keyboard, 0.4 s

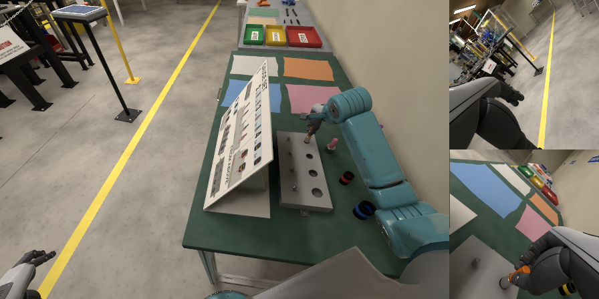R 297 455 486, 1 100 6, 23 -6 97, 5, tips 15 38 124, 21 57 125, 4 59 125. L -407 537 64, -9 98 18, 43 20 -88, 96, tips 15 12 123, 21 -106 124, 4 -106 125. Base. Head -20 49. Camera 1390, 0 75 66, 100 0 0

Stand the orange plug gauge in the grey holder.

R> f4 x5
